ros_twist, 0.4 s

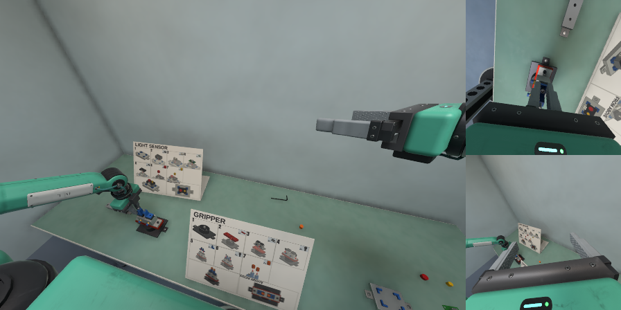R 437 -102 1507, 64 70 -32, 71 -69 -11, 110. L 392 552 991, 0 0 -100, 100 8 0, 13. Base. Head 15 40. Camera 137 25 1637, 74 20 -64, 26 -96 0

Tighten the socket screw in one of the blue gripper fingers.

right_twist: {linear: {x: -0.001, y: -0.001, z: 0.000}, angular: {x: 0.00, y: 0.00, z: 0.00}}
right_gripper: {position: 0.110}
left_twist: {linear: {x: -0.008, y: -0.005, z: -0.001}, angular: {x: 0.00, y: 0.00, z: 1.08}}
left_gripper: {position: 0.013}
cmd_vel: {linear: {x: 0.000, y: 0.000}, angular: {z: 0.000}}
head: {pan: 0.00, tilt: 0.00}
